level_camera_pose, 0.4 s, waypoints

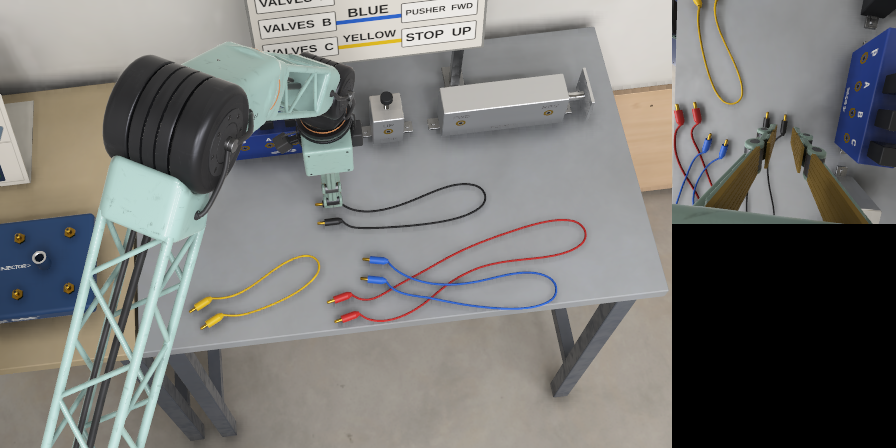R -74 1516 781, 0 100 -1, -11 1 99, 29. Camera 2426, -4 90 42, 100 4 0
R481879445500600499489501599029

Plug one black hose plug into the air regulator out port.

R482887445500600500489500599029
